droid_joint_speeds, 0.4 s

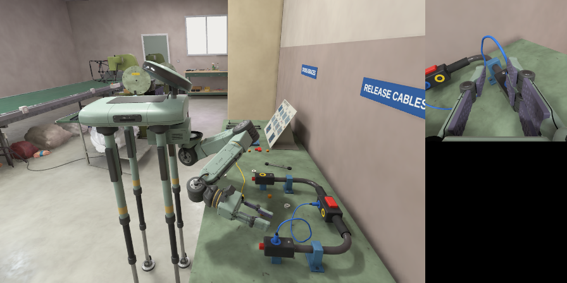R joints 29 119 101 111 138 102 -96, 487 -564 137, 88 -44 -20, -48 -83 -29, 30. Torso joints 543. Base. Camera 314 -1156 633, 2 93 -36, 100 -3 -2

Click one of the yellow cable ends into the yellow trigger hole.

[-0.87, -0.40, -1.02, 0.28, -0.35, -0.53, 1.98, 0.75, 0.006, 0.000, 0.000, 0.000]
